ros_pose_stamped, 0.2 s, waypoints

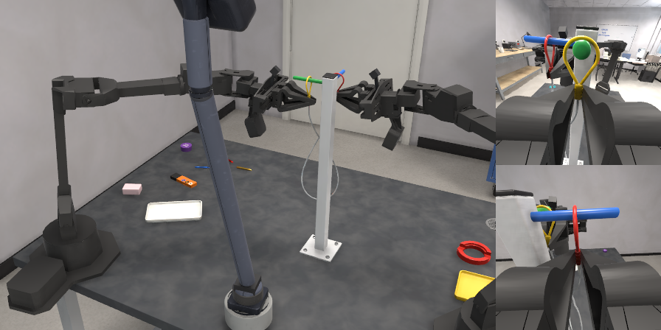R 316 -102 385, 16 98 -15, 99 -16 1, 4. L 278 -52 382, -7 -99 -10, -100 7 2, 5. Camera -795 -295 851, 82 30 -49, 33 -94 -2
right_pose: {position: {x: 0.3161, y: -0.1025, z: 0.3849}, orientation: {x: -0.575, y: -0.493, z: -0.500, w: 0.420}}
right_gripper: {position: 0.0040}
left_pose: {position: {x: 0.2776, y: -0.0524, z: 0.3819}, orientation: {x: 0.508, y: -0.538, z: 0.453, w: 0.497}}
left_gripper: {position: 0.0054}

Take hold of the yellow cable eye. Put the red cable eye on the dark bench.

right_pose: {position: {x: 0.3162, y: -0.1024, z: 0.3851}, orientation: {x: -0.576, y: -0.492, z: -0.500, w: 0.420}}
right_gripper: {position: 0.0000}
left_gripper: {position: 0.0000}
